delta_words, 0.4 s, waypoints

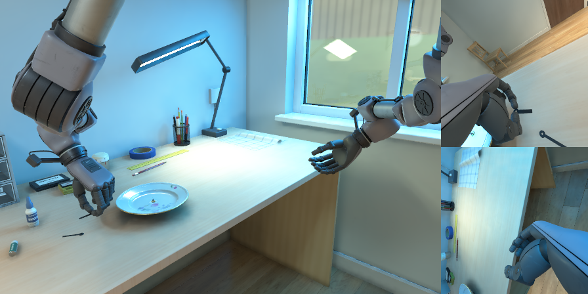R 298 332 978, -98 17 -13, 7 84 55, 27, tips 15 26 124, 22 68 126, 5 68 125, -13 68 122, -33 69 110. L -314 374 697, 0 100 0, -90 0 43, 0, tips 15 -34 109, 21 -54 110, 5 -43 68, -12 -41 61, -27 -39 55. Base. Camera 430, -1 29 96, 100 2 0

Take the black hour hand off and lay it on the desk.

R right 0 close 1t500501500i500500500m500500500r500501500l501500500 L left 35 down 38 near 41 tipaway 0 open 1t501496498i500503499m500500501r500500501l500500500 B500500500
